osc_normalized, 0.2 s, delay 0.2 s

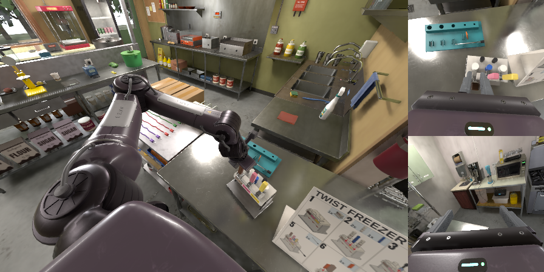R 110 -656 594, 49 -83 -26, -87 -43 -24, 110. L 492 136 265, 51 -15 -85, -28 -96 0, 19. Base. Head 40 44. Camera 116 52 757, 55 47 -69, 65 -76 0

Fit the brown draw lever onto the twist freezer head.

[0.000, 0.000, 0.000, 0.000, 0.000, 0.000, -1.00, 0.023, -0.005, -0.002, 0.000, 0.000, 0.000, 0.68, 0.000, 0.000, 0.000, 0.000, 0.000]
